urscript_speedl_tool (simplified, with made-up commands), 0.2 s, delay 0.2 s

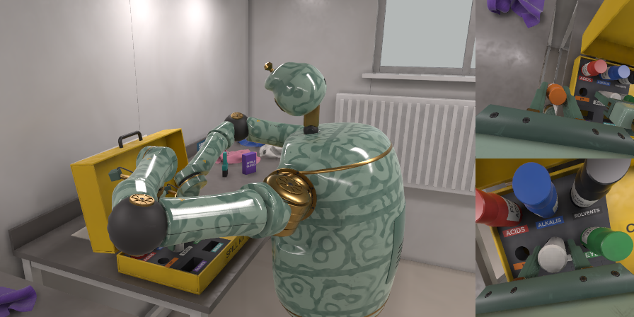R -183 594 1093, -24 97 10, 43 1 90, 50. L -261 470 911, -38 91 18, 42 0 91, 29. Base. Camera 667, 0 30 96, 100 1 0

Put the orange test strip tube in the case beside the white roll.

right: speedl(in_tool([0.001, -0.002, -0.094, 0.00, 0.00, 0.00]), a=5)
right: rq_move(139)
left: speedl(in_tool([0.000, 0.000, 0.000, 0.00, 0.00, 0.00]), a=5)
left: rq_move(214)
set_base([0.000, 0.000, 0.00])
